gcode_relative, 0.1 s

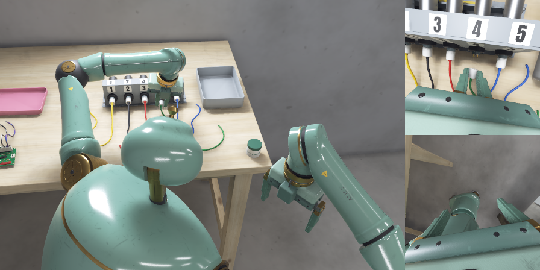R 390 -211 181, 0 1 -100, 0 -100 -1, 110. L 559 388 49, 5 28 -96, 71 -69 -16, 18. Camera -149 -400 908, 55 47 -69, 68 -74 5

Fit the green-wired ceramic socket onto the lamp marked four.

T2 G91 G1 X1.8 Y2.3 Z-0.5 A0.0 B0.1 C0.9 S0.0
